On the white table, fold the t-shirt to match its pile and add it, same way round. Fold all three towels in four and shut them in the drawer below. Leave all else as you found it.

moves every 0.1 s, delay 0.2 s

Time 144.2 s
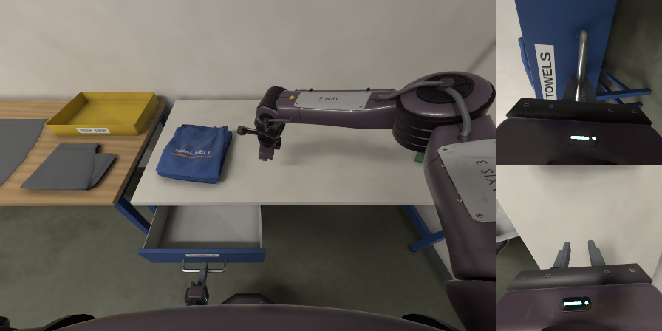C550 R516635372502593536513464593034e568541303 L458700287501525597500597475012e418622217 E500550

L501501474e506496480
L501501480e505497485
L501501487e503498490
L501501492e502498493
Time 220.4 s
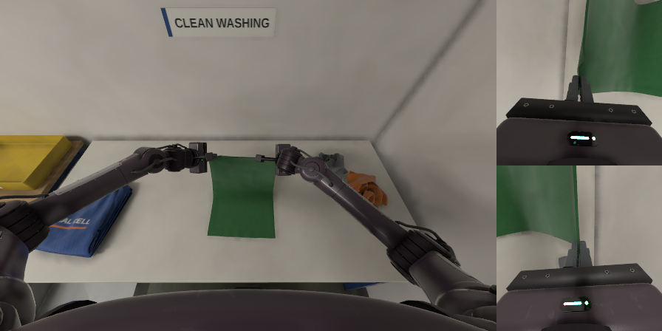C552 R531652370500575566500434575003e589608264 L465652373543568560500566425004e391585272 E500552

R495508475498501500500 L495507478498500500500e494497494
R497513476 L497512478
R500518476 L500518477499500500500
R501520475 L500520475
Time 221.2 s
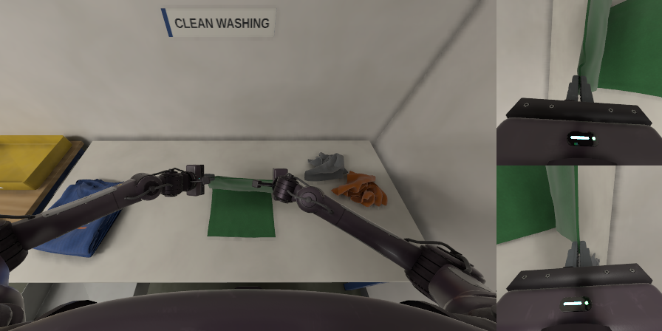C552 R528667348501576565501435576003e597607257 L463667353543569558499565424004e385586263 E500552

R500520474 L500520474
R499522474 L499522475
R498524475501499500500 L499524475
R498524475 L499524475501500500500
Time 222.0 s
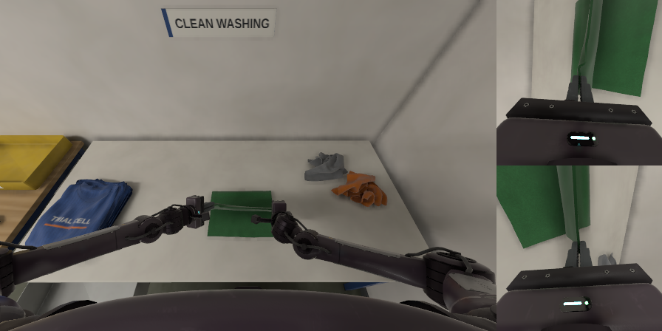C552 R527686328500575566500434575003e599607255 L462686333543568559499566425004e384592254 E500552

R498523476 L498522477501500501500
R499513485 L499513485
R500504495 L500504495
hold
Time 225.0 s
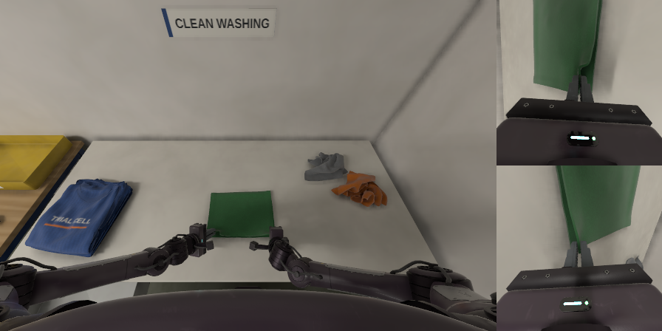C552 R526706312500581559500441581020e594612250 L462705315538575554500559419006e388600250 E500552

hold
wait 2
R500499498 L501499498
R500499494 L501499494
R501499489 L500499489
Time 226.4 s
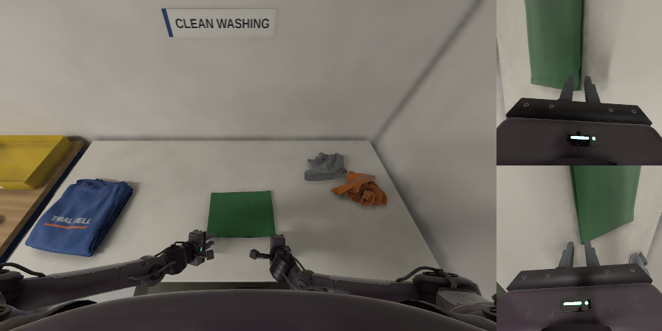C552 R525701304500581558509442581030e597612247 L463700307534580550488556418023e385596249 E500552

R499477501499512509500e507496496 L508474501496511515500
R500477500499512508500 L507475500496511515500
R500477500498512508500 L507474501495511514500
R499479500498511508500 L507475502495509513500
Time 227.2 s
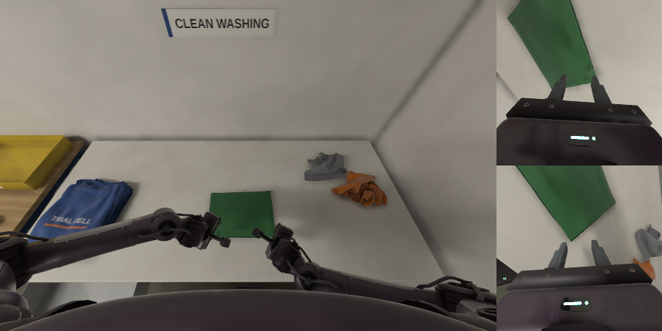C552 R525684305500584555548452574046e601609242 L469681310514593535459537417047e388593261 E500552

R500491500501507505500 L509491509498483496500
R500490500500507505500 L510491509498483496500
R500491500500507505500 L510491510498483496500
R500491500501507504500 L510491510498483496500
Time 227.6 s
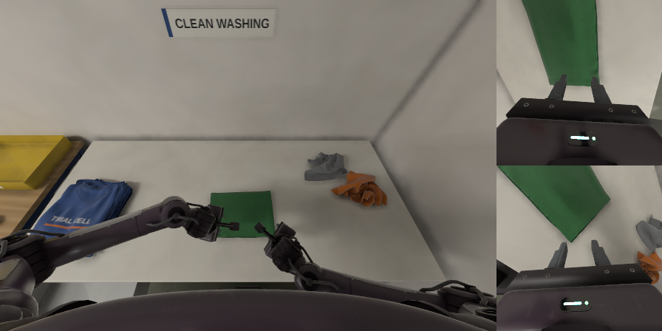C552 R525680305500584555559456567046e601610240 L474677315511593534485536408047e393598263 E500552

R499491500501507505500 L510491509498483496500
R499491500500507505500 L509491509498483496500
R500491500500508505500 L509491510498483496500
R499490500501507505500 L510491509499483496500
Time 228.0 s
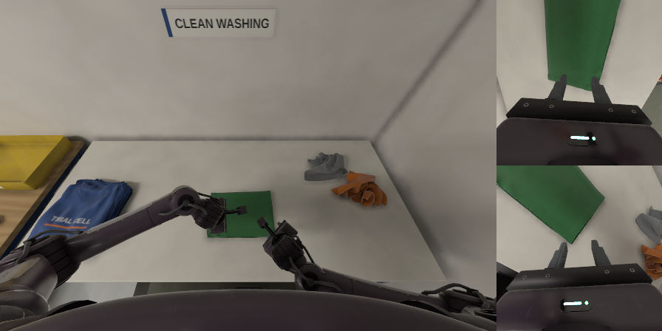C552 R524676306500583555569460560046e601610239 L478673319508594534512533406047e401604264 E500552

R499491499501507504500 L510491509499483496500
R500491499500507504500 L510490509498483496500
R499491500500507505500 L509490510498483496500e524509508
R499491500501507505500 L509491510498483496500e524507509
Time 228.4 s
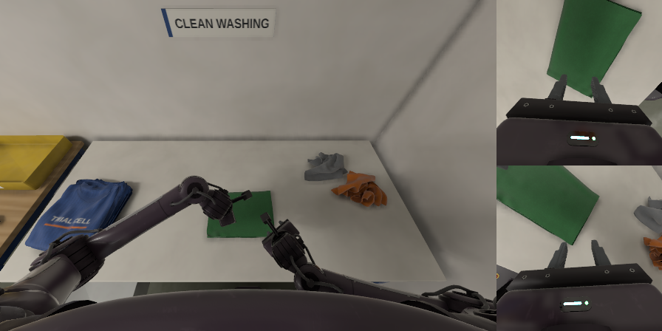C552 R524672306500583556579466551046e601610238 L483669324505594533541528413047e410610266 E500552

R499490500501508505500 L509491510498483496500
R500490500500508505500 L510491509498483496500e523503510
R500491500500507505500 L511490509498483496500e512486527
R499491499501507504500 L510490509498483496500e501469542
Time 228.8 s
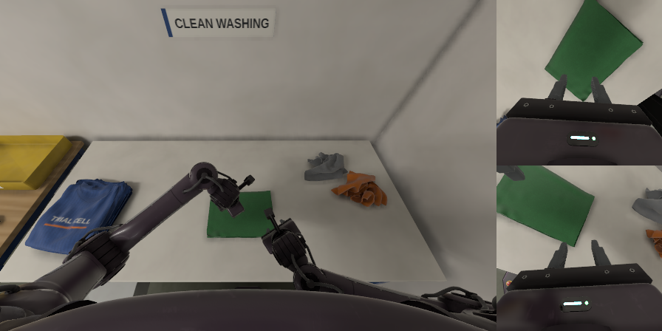C552 R524668307500583556586472542046e600611237 L486666328503595531561523424047e420612269 E500552

R499491499501507504500 L508490510498483496500e499465541
R499491500500507505500 L507491509498483496500e504469533
R499491499500507505500 L508491508498483496500e508474526
R499490499501507504500 L509490508498483495500e510477521
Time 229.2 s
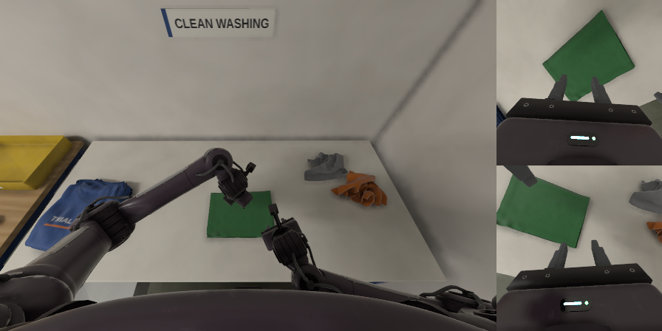C552 R524664307500582557593479531046e600611237 L491661333501596529582516444047e422599285 E500552

R499490500501507505500 L510490509498483495500e511479518
R498492499500507505500 L509491509498484496500e512483515
R499495498 L505494504499490498500e508490509
R499497499 L501497500
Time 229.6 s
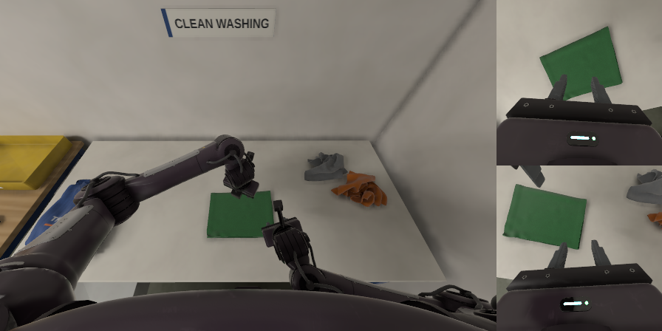C552 R524661307500582557597486521046e598612239 L495658337500597526593510466047e426590293 E500552

hold
hold
hold
hold
R498499499 L499500499
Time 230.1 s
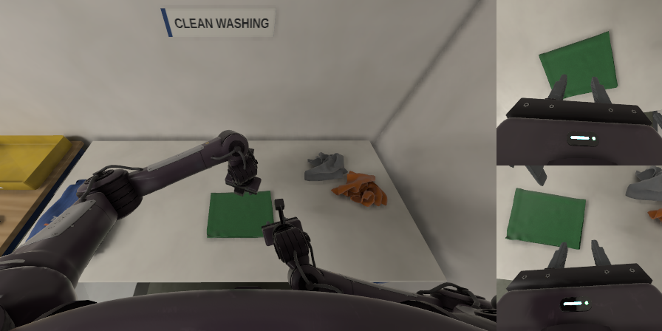C552 R524660307500582557597485521046e598612240 L495657337500597526594509466047e427589294 E500552

hold
L499500499
hold
hold
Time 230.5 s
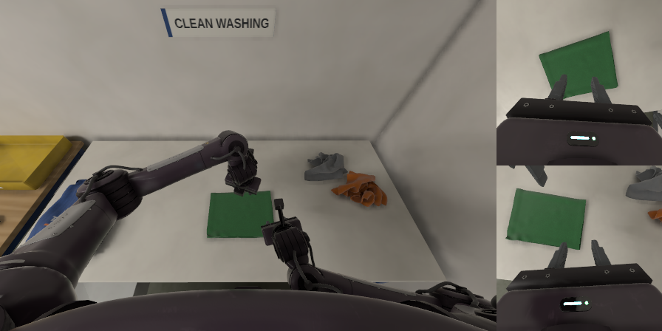C552 R524660307500582557597485521046e598612240 L495658337500597526594509466047e427589294 E500552

hold
R499503498e499504504 L499503499e500503500
R499509498e499510504 L499509499e500510500
R499516499e499518501 L500516499e500517500
R499521499e498522498 L500522499e500521500
R499526499e498524494 L500526499e500523499
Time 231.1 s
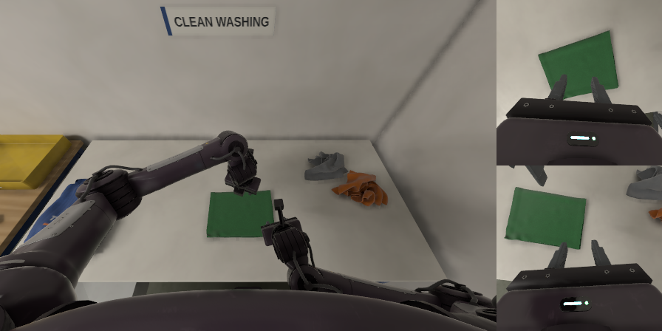C552 R524660307500582557597485521046e598613241 L495658338500597526594509466047e427590294 E500552

R499524499e498524494 L499524498e500523499
R499522498e498523497 L499522498e500523499
R499519498e498522499 L500520499e500521500
R499520498e498522499 L500521499e500520500
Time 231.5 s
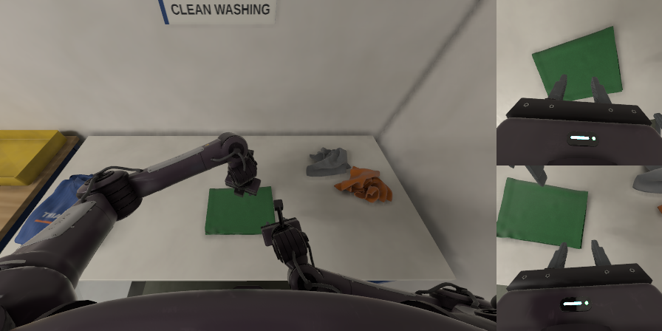C552 R524662307500582557597485521046e598612239 L495659337500597526594509466047e426589294 E500552

R499521499e498522499 L500521499e500521500
R499520499e499522500 L499520499e500521500
R499520498e499522500 L499519499e500521500
R499519498e499522500 L500519499e500521500
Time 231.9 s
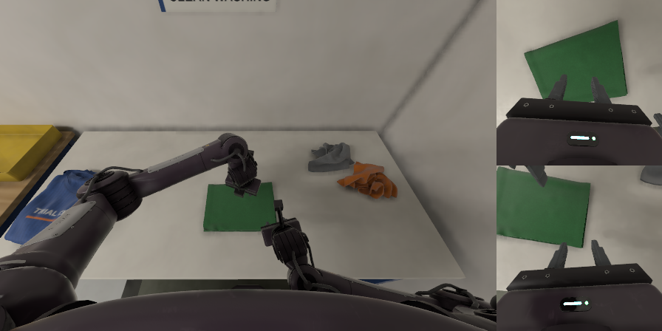C552 R523662307500582557597485521046e598613239 L495660337500597526594509466047e427591294 E500552

R499516499e499521503 L500516499e500520501
R499509499e500516506 L500510499e500514501
Re499507503
hold
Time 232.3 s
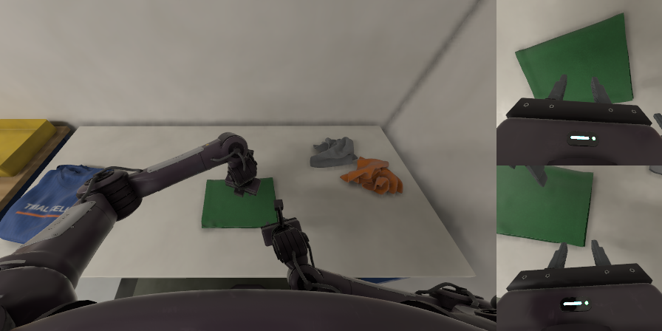C552 R523660307500582557597485521046e598611241 L495658337500597526594509466047e427589294 E500552

hold
R499500498
L499500499
B501498500
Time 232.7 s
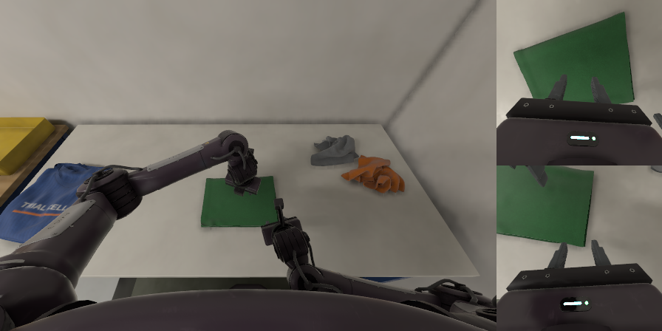C552 R523660307500582557597485521046e598611241 L495658337500597526594509466047e427589294 E500552

B504489500
B509477500
L503500500500500500500 B512469499
B512470499
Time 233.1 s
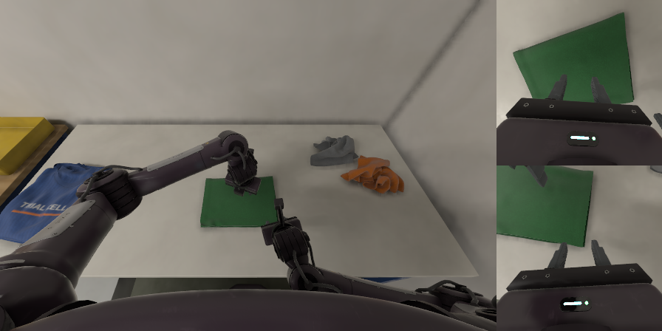C552 R525660308500582557597485521046e601612242 L496658338500596526594509466047e429589295 E500552

B507482499
hold
hold
hold
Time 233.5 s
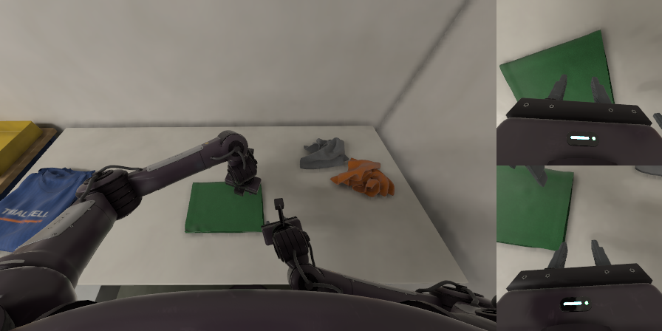C552 R522661307499582557597486521046e594611240 L494658337499597526594510466047e422589292 E500552

hold
hold
hold
hold
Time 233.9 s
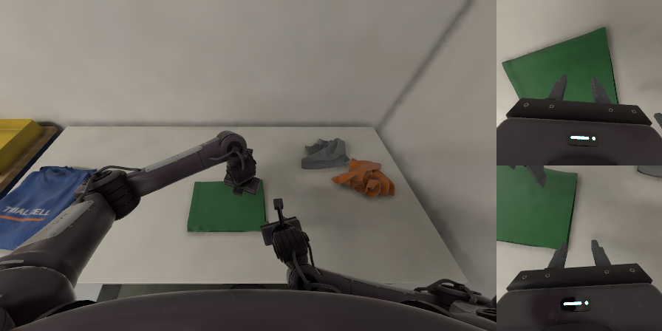C552 R524660308500582557597485521046e600612241 L496658338500596526594509466047e428589294 E500552

hold
hold
R497499499 L500500500500499500500
R493503500499503504500 L507505507500495501500e513495506
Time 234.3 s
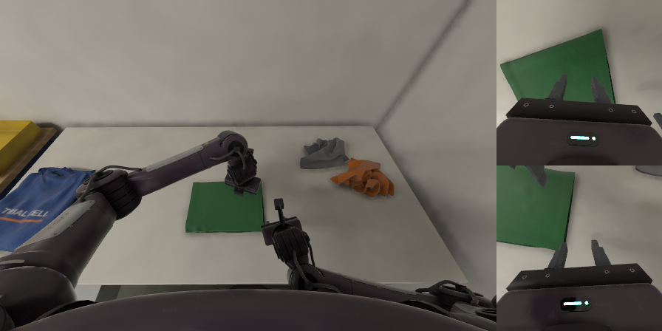C552 R524660307500582557597485521046e598611241 L495658337500597526594509466047e426589294 E500552

R488508501499506508500 L514510515501491501500
R486509501499507509500 L517511519501490501500
R486508501499507509500 L516511518501489501500
R485509501498507509500 L516511518501489501500
